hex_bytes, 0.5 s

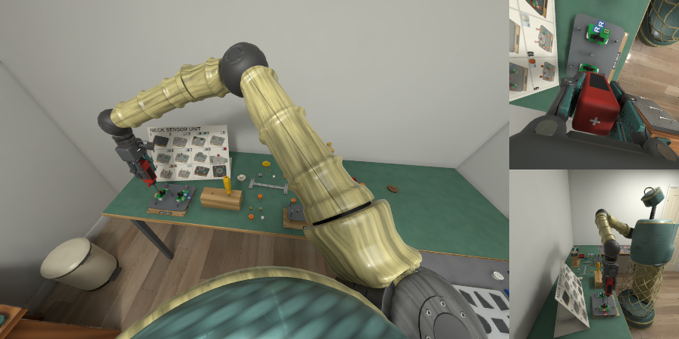R -471 512 522, 0 100 0, -13 0 -99, 42. Base. Head -24 44. Camera 726, 0 69 72, 100 0 0

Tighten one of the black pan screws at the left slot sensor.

7FC7FD81A800800800B7C800800800800800
